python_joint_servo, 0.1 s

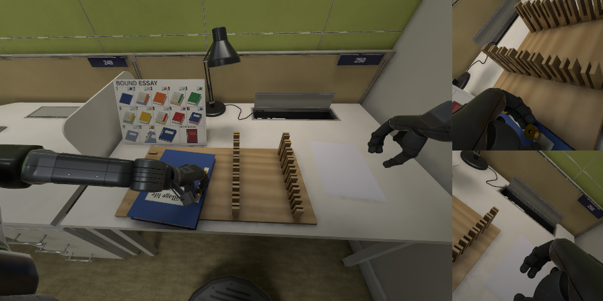R joints 70 60 -34 119 70 -96 35, 466 -280 265, 0 0 -100, 99 17 0, 30, tips 15 25 124, 24 69 125, 7 69 126, -10 40 66, -21 39 59. L joints 101 65 -117 136 41 -52 64, 390 189 63, -1 0 -100, -91 41 1, 27, tips 15 -26 124, 23 -68 126, 6 -67 125, -10 -40 66, -22 -39 59. Torso joints 223. Base. Head 13 40. Camera 129 19 561, 68 17 -72, 22 -98 -2
right.servo_j([1.221, 1.049, -0.592, 2.079, 1.218, -1.672, 0.615])
right.gripper.move(0.030)
right.move_thumb(0.015, 0.025, 0.124)
right.move_index(0.024, 0.069, 0.125)
right.move_middle(0.007, 0.069, 0.126)
right.move_ring(-0.010, 0.040, 0.066)
right.move_little(-0.021, 0.039, 0.059)
left.servo_j([1.768, 1.137, -2.042, 2.366, 0.712, -0.903, 1.121])
left.gripper.move(0.027)
left.move_thumb(0.015, -0.026, 0.124)
left.move_index(0.023, -0.068, 0.126)
left.move_middle(0.006, -0.067, 0.125)
left.move_ring(-0.010, -0.040, 0.066)
left.move_little(-0.022, -0.039, 0.059)
torso.move(0.223)
base.move(0.000, 0.000, 0.000)
head.move(0.222, 0.694)

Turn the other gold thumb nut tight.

right.servo_j([1.225, 1.049, -0.591, 2.078, 1.220, -1.675, 0.615])
right.move_middle(0.007, 0.068, 0.126)
right.move_little(-0.021, 0.039, 0.060)
left.servo_j([1.704, 1.000, -1.980, 2.417, 0.613, -1.288, 1.633])
left.move_thumb(0.015, -0.026, 0.125)
left.move_index(0.023, -0.067, 0.126)
left.move_little(-0.021, -0.039, 0.059)
torso.move(0.222)
head.move(0.224, 0.694)
